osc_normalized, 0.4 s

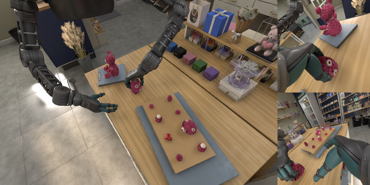R 457 59 121, -45 69 -57, 84 55 0, 96, tips 15 -12 123, 24 105 124, 6 106 125, -10 40 66. L 312 207 56, 0 1 -100, 25 97 1, 59, tips 16 -7 124, 20 -80 125, 4 -82 125, -13 -77 122. Base. Camera 929 211 729, -63 1 -78, 13 99 -9

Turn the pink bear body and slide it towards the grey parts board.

[0.000, 0.000, 0.000, 0.000, 0.000, 0.000, -1.00, 0.000, 0.000, 0.000, 0.000, 0.000, 0.000, 0.000, 0.000, 0.000, 0.000, 0.000, 0.000, 0.091, 0.004, 0.000, 0.007, -0.001, 0.419, 0.07, 0.000, 0.000, 0.000, 0.000, 0.000, 0.000, 0.000, 0.000, 0.000, 0.000, 0.000, 0.000, 0.000, 0.000, 0.000]
